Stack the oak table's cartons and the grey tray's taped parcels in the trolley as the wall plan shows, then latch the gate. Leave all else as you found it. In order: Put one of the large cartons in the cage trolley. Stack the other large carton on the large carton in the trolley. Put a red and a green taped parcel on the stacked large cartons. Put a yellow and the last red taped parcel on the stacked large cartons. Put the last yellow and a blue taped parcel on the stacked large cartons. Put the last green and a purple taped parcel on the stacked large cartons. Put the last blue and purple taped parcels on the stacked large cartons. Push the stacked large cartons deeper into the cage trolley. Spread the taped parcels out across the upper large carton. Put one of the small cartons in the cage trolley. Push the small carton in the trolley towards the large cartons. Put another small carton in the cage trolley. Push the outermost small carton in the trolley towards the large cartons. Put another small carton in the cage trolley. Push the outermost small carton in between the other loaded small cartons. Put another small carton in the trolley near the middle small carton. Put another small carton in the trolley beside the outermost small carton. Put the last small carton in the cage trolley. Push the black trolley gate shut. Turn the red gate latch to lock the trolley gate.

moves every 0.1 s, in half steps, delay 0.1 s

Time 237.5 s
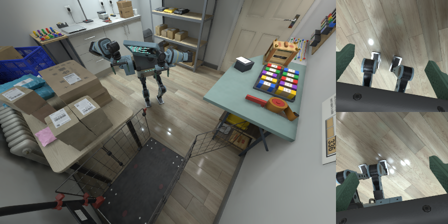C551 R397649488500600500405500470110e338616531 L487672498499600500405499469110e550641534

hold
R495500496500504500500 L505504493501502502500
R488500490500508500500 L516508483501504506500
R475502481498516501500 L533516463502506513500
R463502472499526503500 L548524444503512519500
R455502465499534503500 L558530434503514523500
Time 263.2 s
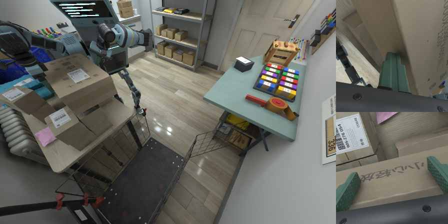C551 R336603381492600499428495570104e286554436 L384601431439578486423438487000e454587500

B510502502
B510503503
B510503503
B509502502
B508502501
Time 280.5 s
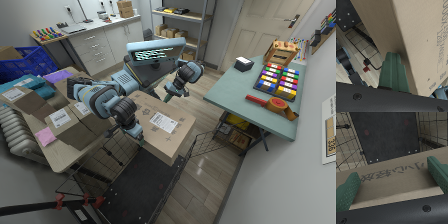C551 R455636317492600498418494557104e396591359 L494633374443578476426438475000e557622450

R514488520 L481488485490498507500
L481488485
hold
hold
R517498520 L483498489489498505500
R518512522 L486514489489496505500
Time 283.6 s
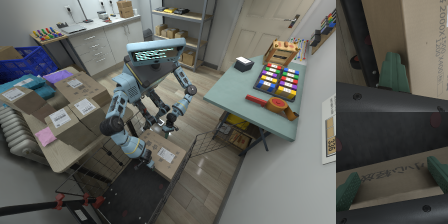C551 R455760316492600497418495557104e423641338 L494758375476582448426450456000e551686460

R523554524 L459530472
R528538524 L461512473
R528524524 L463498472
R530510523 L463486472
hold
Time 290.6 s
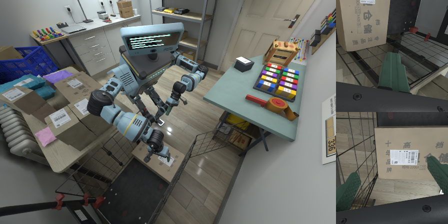C551 R486688310504600492408507538104e421601344 L498674382458576450450435444000e570641468

Re509482500 Le492484506
R500498500e507486501 L500498500e494484505
Re504490500 Le496488505
R500498500
hold
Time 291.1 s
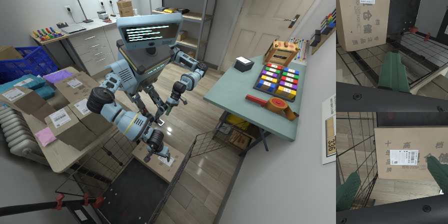C551 R486688310504600492408507538104e423597344 L498674382458576450450435444000e568637470

hold
hold
hold
R498484501500498500500 L498486501501500502500
R497466499499496498500 L496470500502498504500
R498438496498494496500 L491448500502496508500
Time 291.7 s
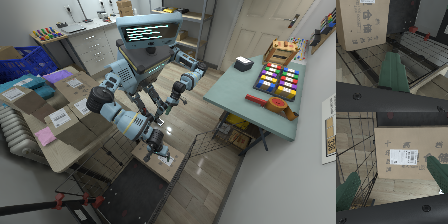C551 R486686310504600492407507537104e423596345 L498673382458576450450434443000e568636470

R497418495498490496500 L488430499504496512500
R497404495498490496500 L487420500505496513500
R495398496498490496500 L486414498505494513500
R495396496499490494500 L486412498503494514500e498460492
R495396496499490494500 L486412498503494514500e498458492
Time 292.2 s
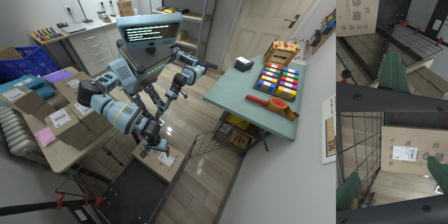C551 R485664309508599491405511529104e415587347 L495654382452572450460432439000e568629467

R497394495498488496500 L486412498504494516500
R495398496498488496500 L487414500506494515500
R497394495497490495500 L487412497505496513500
R495398494497490495500 L486412498503496514500
R497402495498490496500 L486416498503494514500
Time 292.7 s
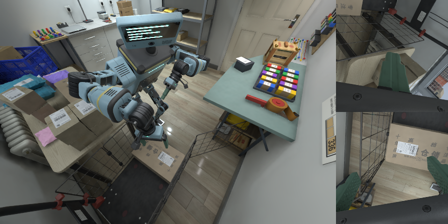C551 R483635308515598490403516519104e409579351 L491629381445567450473429435000e567619465

R498412496498492496500 L488426499504494512500
R499434498500494496500 L493444499503496510500
R498456496499496498500 L495464498501498506500
R499480498500498500500 L497482499
R500494500 L498496501501500502500
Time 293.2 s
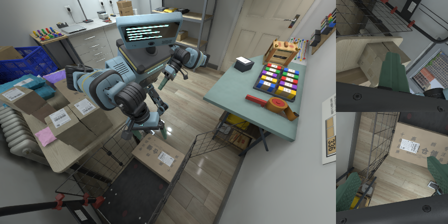C551 R482614307519598490403520512104e409573354 L488612381441563449483429432000e565611462

L500500500
hold
hold
B496499498
B489498494
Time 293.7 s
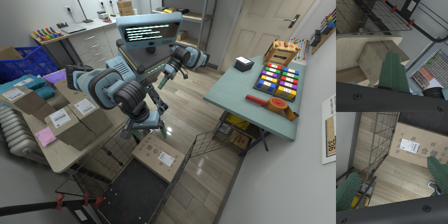C551 R482613307519598491403520512104e410573355 L488611381440562450483429432000e565611462

B482497490
B474496486
B467494482
B460493478
B454493474
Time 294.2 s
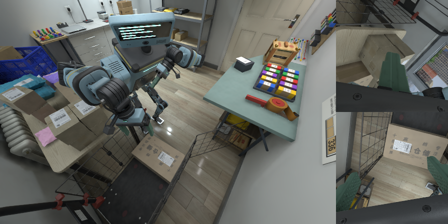C551 R462613313518598490403520517104e388573366 L472611386438562453480429433000e550611464

B449492471
B445491469
B440491467
B436491465
B434490464
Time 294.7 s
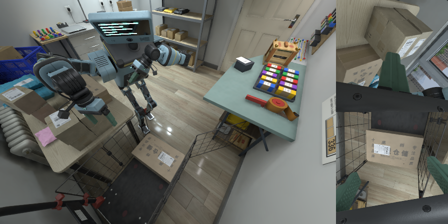C551 R422614327517598488406520527104e357573386 L439611400433562460473429435000e527611468

B431490462
B431490462
B431490461
B431490462
B432490462
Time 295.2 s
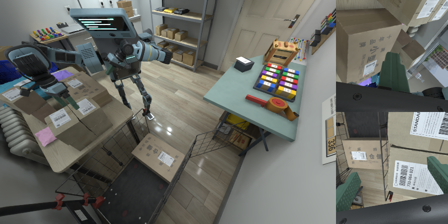C551 R368613355515598485411520540104e313573422 L396611424428562470464429440000e493611479

B435490464
B438490465
B442491468
B447492471
B452493474
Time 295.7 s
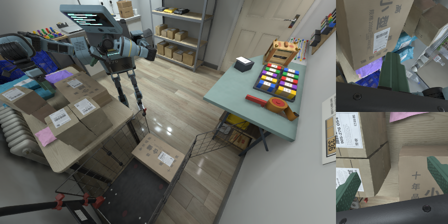C551 R322613388513598483417520552104e277573462 L359611453425562480456429445000e463611493

B457493476
B464494480
B471495484
B478496488
B485497491
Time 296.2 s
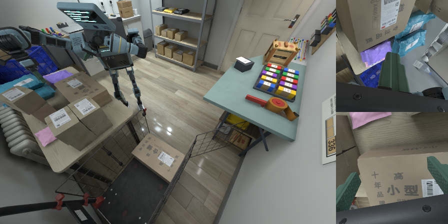C551 R296613412512598482422520559104e257573489 L338611474423562486451429449000e445611505

B493499495
hold
hold
hold
hold
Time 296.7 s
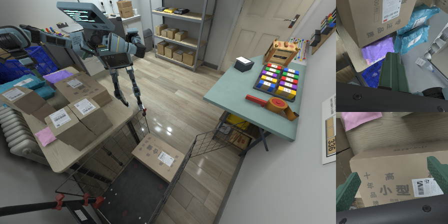C551 R292613416511598482422520560104e253573495 L335611477423562487451429450000e442611507

hold
hold
R500504500 L502504499
R500520500 L503520501
R499542503 L503540501500502500500
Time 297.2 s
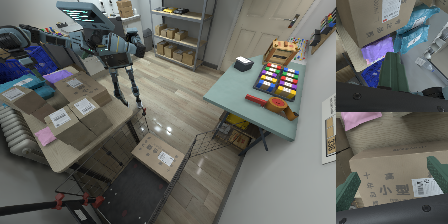C551 R291614416511598482422520560104e253573495 L335611477423562488451429450000e442611507

R499568503500502500500 L504566500
R498588501500504500500 L506588499500502500500
R499596503 L507596501
R499594503500502500500 L507596501500504500500
R499592503500502500500 L507592501
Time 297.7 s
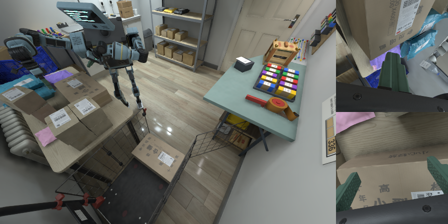C551 R291633417511598482424520561104e249579494 L336631477423562489450429451000e446624508

R501586502500502500500 L507586501500502500500
R499572503 L504570500
R499556503 L502556499
R499548503 L500548500
R500544500 L500542500
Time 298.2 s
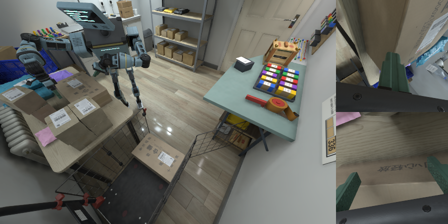C551 R291654417510598482424520563104e247586492 L337652477422562490449429452000e448637511

R503538501 L499538498
R505530504 L495532496
R507518510 L491520491
R509508513 L489506488
R512502514 L488500486
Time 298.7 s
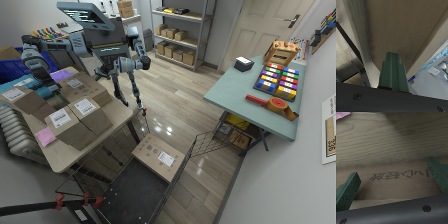C551 R292663418510598482424519563104e247589490 L336661476422562490449429452000e447642513

R512500514 L488500486
R512500514 L488500486
R515500517 L485500483
hold
L485502483497498504500
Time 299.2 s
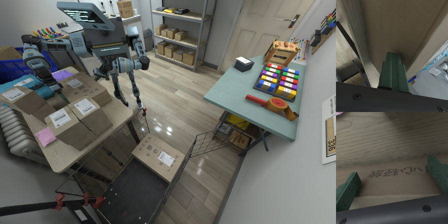C551 R293664420510598481425520563104e246588491 L335661475423563492447430451000e445642512

hold
hold
R517498516 L485500483
L484494481
R521492514 L485486479e489488492
R523486511 L484476477
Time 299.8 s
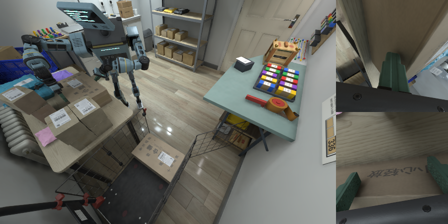C551 R293664420510598482425520564104e246588491 L335661475423564493447431451000e445641511

R527476509500498500500 L489466474
R531466511 L494454476
R537456519 L504446482
R541450528500502500500 L508442489490496507500
R536444535500504500500 L511436495488498506500
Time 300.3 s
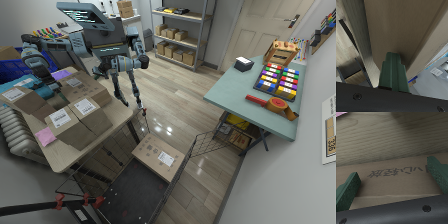C551 R295659419510598482425520563104e248586490 L337657474424565495445433450000e446637510

R529438539499506498500 L506428495488502506500
R514428540499510498500 L500422491489504505500
R501422538500514500500 L490416485487506505500
R495416534498516501500 L486412480486508503500
R494414532497516499500 L483408480486510503500
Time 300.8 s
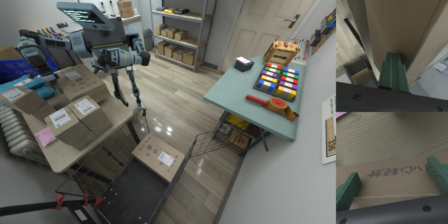C551 R296644424509598482430519569104e246580496 L342642476426567498441433455000e448629510

R491412531499516498500 L480410479487510505500
R491412531500516500500 L478410480487510505500
R493414530497516499500 L478412480487508505500
R494414532497516499500 L478410480487508505500
R494412532497518499500 L477410481487510505500
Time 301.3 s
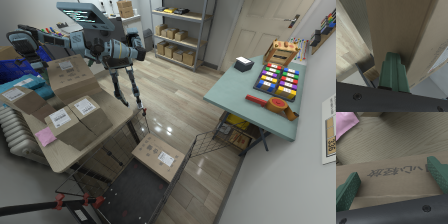C551 R288624429506598481442519579104e242575504 L341622473430571503433434466000e441616506

R496412531498516501500 L476412483488510506500
R498420528497514499500 L475420486488510506500
R504430525497512499500e504480516 L474430489488508506500
R509446522497510499500 L475448490488506508500
R514462518 L476460492
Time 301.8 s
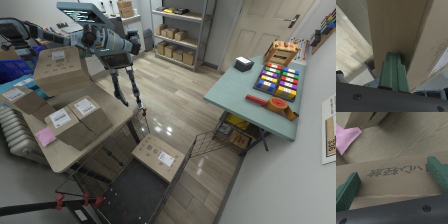C551 R281605434503598480453519586104e242570509 L340604470433574507427436477000e431603505

R518474513498504501500
hold
L478486500494500510500
hold
hold
B501500500
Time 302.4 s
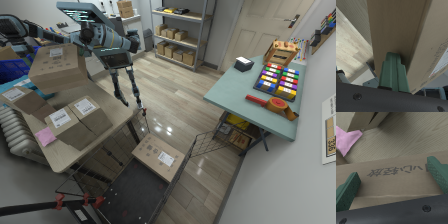C551 R280602435503598481455519588104e242569510 L340601470433574507426436479000e429600506

B502500501
B504501502
L479486498 B505501503
B506501503
B507501504
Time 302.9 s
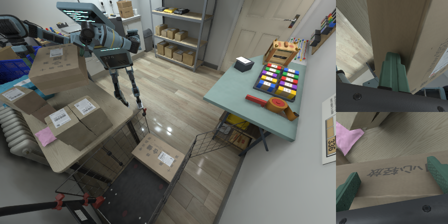C551 R282602433503598481455519587104e243569508 L342601468433574507426436479000e430600505

B509502504
B509502505
B510502505
B510502505
B510502505
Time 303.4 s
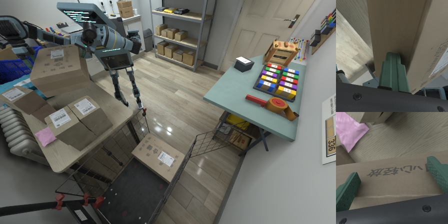C551 R287602427503598481453519586104e247569502 L346601463433574506427436477000e434600502

B510501505
B509501505
B509502504
B508502504
B507501504
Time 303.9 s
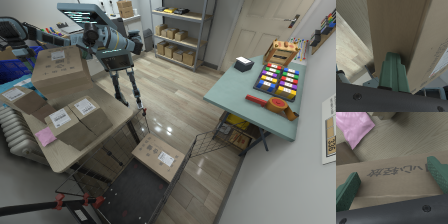C551 R292602421504598481452519586104e251569495 L351601458433574504427436476000e438600498

B506501503
B505501502
B503501502
hold
hold
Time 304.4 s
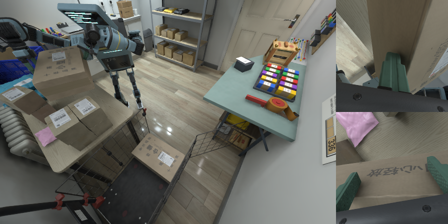C551 R295602418504598481451519585104e253569491 L354601456433574504427436475000e440600497

B502500500
B503500501
B504500502
B505501503
B507502504
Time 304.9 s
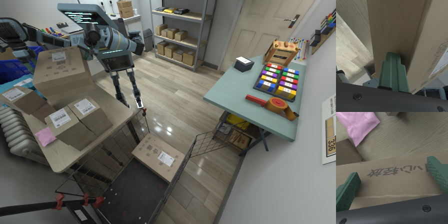C551 R296602417504598481451519585104e254569490 L354601455433574503428436475000e441600496

B508502504
B509501504
B509501505
B509502505
B510502505
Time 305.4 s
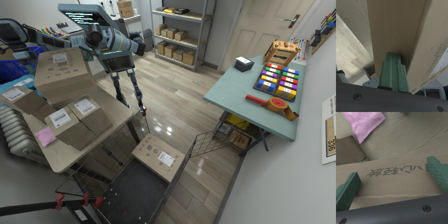C551 R301602412504598481449519584104e257569484 L359601451433574502428436474000e445600494

B510502505
B510502505
B509502505
B509501505
B508501504
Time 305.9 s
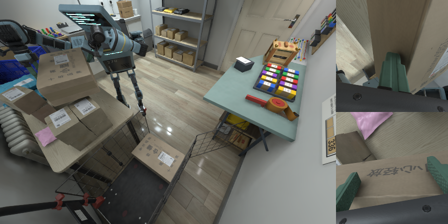C551 R307602406505598481448519583104e262569478 L364601446433574501428436472000e449600491

B507501503
R521486514 B506501503
B505501503
B504501502
hold
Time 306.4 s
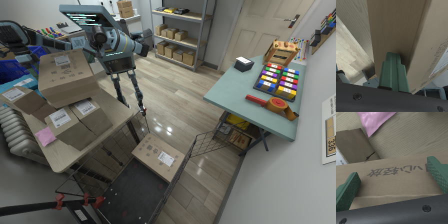C551 R311602402505598481447519582104e265569473 L367601443433574500429436471000e452600488

hold
L477484498 B501500501
B503500501
B504501502
B505501503
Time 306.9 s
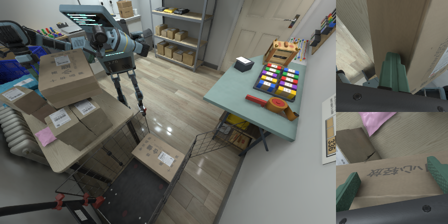C551 R312602402505598481446519582104e266569472 L368601442433574500429436471000e453600488

B506501503
B507501503
B508502504
B509502505
B510502505
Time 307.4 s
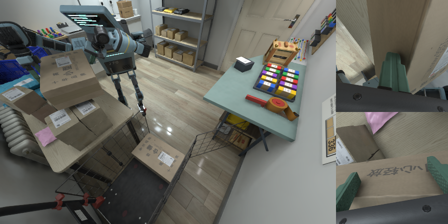C551 R316602397505598481445519582104e269569468 L372601439433574499429436470000e456600486

B510502505
B510502505
B510502505
B510501505
B509501505
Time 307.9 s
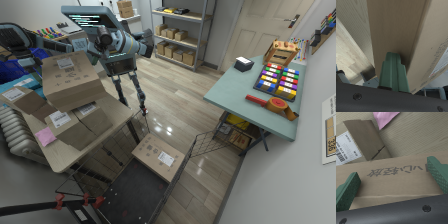C551 R323602392505598481444519581104e274569461 L378601434433574498430436469000e460600483

B508502504
B507502504
B506501503
B505501503
B504501502
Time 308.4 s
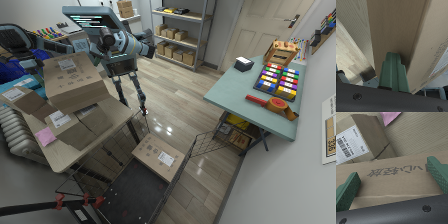C551 R328602388506598481442518580104e278569456 L382601431433574497430436468000e464600481

hold
B501500500
B501500501
B502500501
B504500502
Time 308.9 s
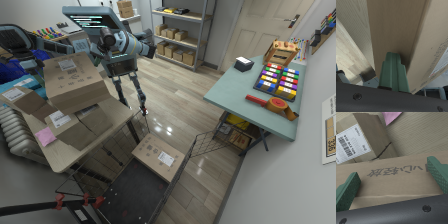C551 R329602387506598481442519579104e279569455 L383601430433574496430436468000e465600480

B505501503
B506501503
B507501503
B508502504
B509502505
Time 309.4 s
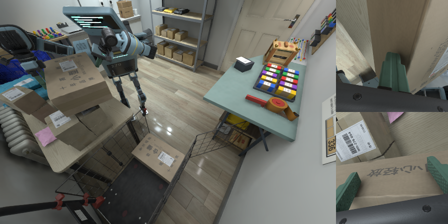C551 R333602384506598481441519579104e282569451 L386601428433574496431436467000e467600479

B510502505
B510502505
B510502505
B510501505
B510501505
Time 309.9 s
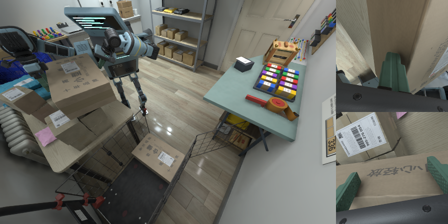C551 R339602378506598482440519578104e287569445 L392601424433574494431436466000e472600476

B509502505
B508502504
B507501504
B507501504
B506501503
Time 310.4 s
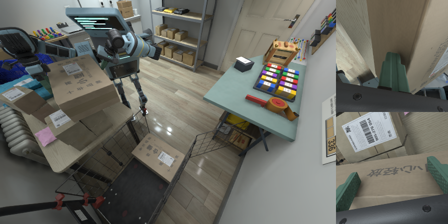C551 R345602374507598482438518577104e292569440 L397601420433574493432436464000e476600474

B504501502
B503501501
hold
hold
B501500501
B503500502
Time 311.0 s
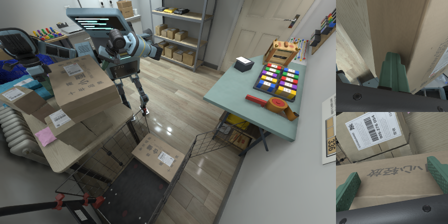C551 R347602372507598482438518576104e294569437 L398601419433574493432436464000e478600473

B505501503
B506501503
B507501503
B508501504
B509502505
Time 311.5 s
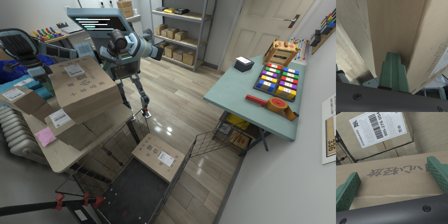C551 R350602370507598482437518576104e296569434 L401601417434574492433436463000e480600472

B509502505
B510502505
B510502505
B510502505
B510501505
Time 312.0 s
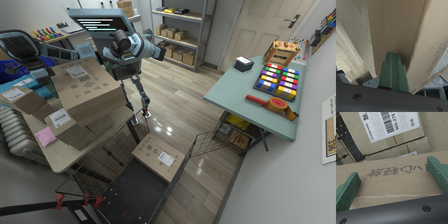C551 R357602365507598482436518574104e302569429 L407601413434574491433436462000e485600469

B509501505
B508502504
B508502504
B507501503
B506501503
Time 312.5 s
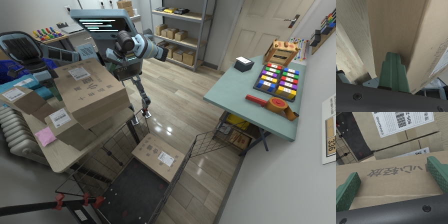C551 R363602361508598482435518573104e307569423 L412601410434574490434436461000e489600467

B504501502
B503500502
hold
hold
B501501500
